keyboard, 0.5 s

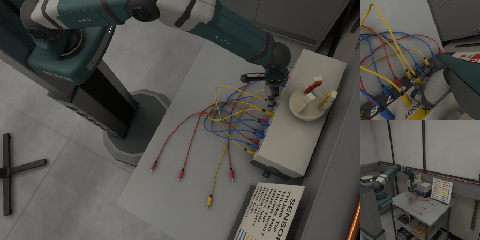R 209 816 311, 8 77 -63, 30 59 75, 1, tips 19 35 106, 19 56 107, 6 45 63. Base. Camera 945, -13 94 31, 99 13 0

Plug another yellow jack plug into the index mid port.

> d10 r2 s8 x1
